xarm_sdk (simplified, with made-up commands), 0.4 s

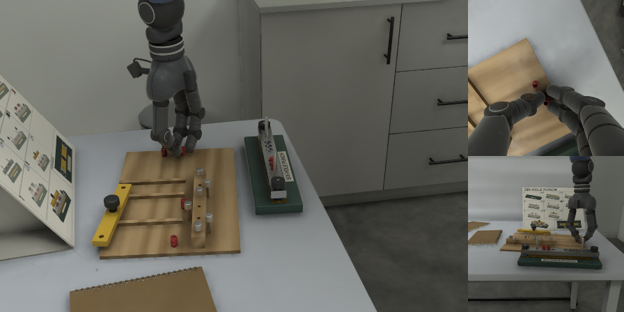R 886 -34 30, -2 -6 -100, -24 -97 6, 2, tips 0 -13 177, 15 10 178, -15 13 179. Camera 504 907 553, 25 -84 -48, -96 -26 -3
arm.set_servo_cartesian([886.5, -33.6, 30.5, 176.5, 0.1, -13.7])
arm.set_gripper_position(11)
arm.move_thumb(0.0, -13.1, 177.2)
arm.move_index(15.2, 10.1, 178.3)
arm.move_middle(-15.2, 12.7, 178.8)

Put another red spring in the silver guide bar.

arm.set_servo_cartesian([886.4, -34.3, 33.3, 176.4, 0.1, -13.7])
arm.set_gripper_position(0)
arm.move_thumb(0.0, -11.4, 176.0)
arm.move_index(15.2, 9.9, 177.3)
arm.move_middle(-15.2, 11.5, 177.8)
